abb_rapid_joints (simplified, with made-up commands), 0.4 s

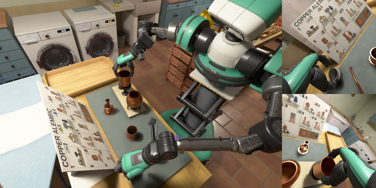R joints 49 76 -26 135 50 -104 85, 455 -330 180, 0 0 -100, 74 -68 0, 60, tips 15 9 124, 24 84 125, 6 84 125, -10 43 56, -22 41 51. L joints 94 22 -85 63 73 -51 14, 705 43 87, 0 -1 -100, -87 50 0, 54, tips 15 -12 125, 24 -81 125, 6 -81 125, -10 -40 66, -21 -39 59. Torso joints 157. Camera 818 180 694, -48 -49 -73, -75 66 5
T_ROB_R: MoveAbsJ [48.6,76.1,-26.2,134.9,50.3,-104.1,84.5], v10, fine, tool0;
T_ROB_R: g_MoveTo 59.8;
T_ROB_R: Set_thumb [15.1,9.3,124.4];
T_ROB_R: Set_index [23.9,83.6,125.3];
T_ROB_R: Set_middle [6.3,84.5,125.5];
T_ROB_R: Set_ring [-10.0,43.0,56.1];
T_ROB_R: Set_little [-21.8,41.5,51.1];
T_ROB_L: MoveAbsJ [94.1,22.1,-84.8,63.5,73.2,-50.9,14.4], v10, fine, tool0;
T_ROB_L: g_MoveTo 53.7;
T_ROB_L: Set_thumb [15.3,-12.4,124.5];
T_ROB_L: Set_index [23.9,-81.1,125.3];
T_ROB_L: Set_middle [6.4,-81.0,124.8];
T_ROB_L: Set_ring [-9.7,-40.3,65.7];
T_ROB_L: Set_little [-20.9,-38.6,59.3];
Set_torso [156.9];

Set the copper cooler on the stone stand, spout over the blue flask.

T_ROB_R: MoveAbsJ [48.1,76.0,-26.6,135.0,49.6,-104.0,85.3], v20, fine, tool0;
T_ROB_R: g_MoveTo 44.7;
T_ROB_R: Set_thumb [16.1,26.3,123.4];
T_ROB_R: Set_index [22.9,75.7,125.3];
T_ROB_R: Set_middle [6.3,75.4,124.4];
T_ROB_R: Set_ring [-9.9,42.6,56.0];
T_ROB_R: Set_little [-21.1,40.7,51.6];
T_ROB_L: g_MoveTo 53.8;
T_ROB_L: Set_thumb [15.4,-12.4,124.6];
T_ROB_L: Set_index [23.8,-81.3,125.3];
T_ROB_L: Set_middle [6.1,-81.6,125.1];
T_ROB_L: Set_ring [-9.8,-40.6,66.4];
T_ROB_L: Set_little [-20.6,-38.6,59.3];
